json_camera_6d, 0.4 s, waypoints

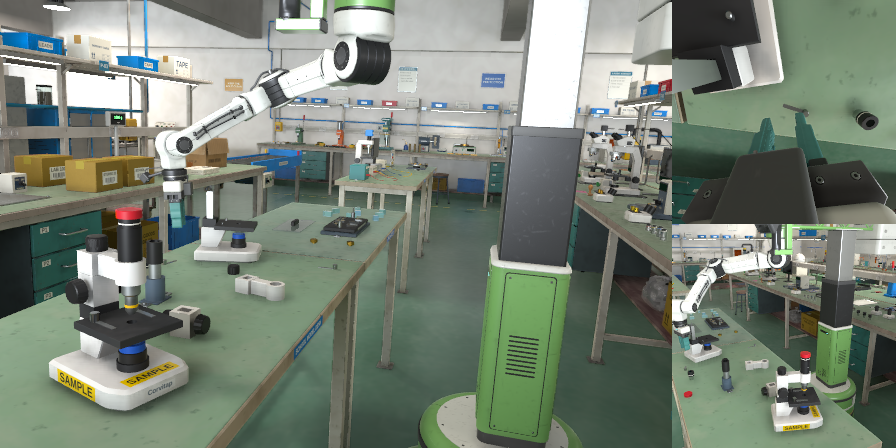R -453 -5 1554, 3 98 20, 7 20 -98, 30. Base. Camera 422, 5 -98 -19
{"arm": {"position": [-0.453, -0.005, 1.554], "rotation": [0.997, -0.043, 0.062, 0.070, 0.196, -0.978], "gripper": 0.030}, "base": [0.000, 0.000, 0.000]}

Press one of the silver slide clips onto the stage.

{"arm": {"position": [-0.475, 0.063, 1.527], "rotation": [0.919, 0.359, 0.162, 0.097, 0.192, -0.977], "gripper": 0.030}, "base": [0.000, 0.000, 0.000]}
